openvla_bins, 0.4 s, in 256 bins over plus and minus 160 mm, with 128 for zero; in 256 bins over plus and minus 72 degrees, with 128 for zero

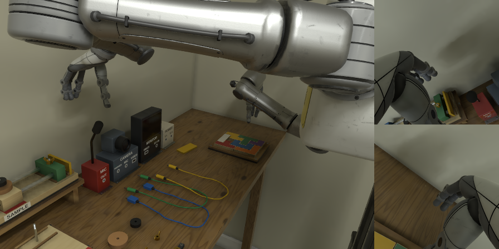R 289 -36 1415, -6 92 39, 48 -31 82, 75, tips 11 5 134, 26 96 135, 7 97 136, -11 43 71. L -266 -72 864, -6 92 39, 91 21 -37, 104, tips 9 10 133, 25 -112 135, 6 -113 135, -11 -113 131. Base. Camera 621, 6 -92 -40

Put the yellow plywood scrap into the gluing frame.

166 100 135 128 128 128 185 128 128 128 128 128 128 128 128 128 128 128 128 128 128 128 128 128 128 255 128 128 128 128 128 128 128 128 128 128 128 128 128 128 128
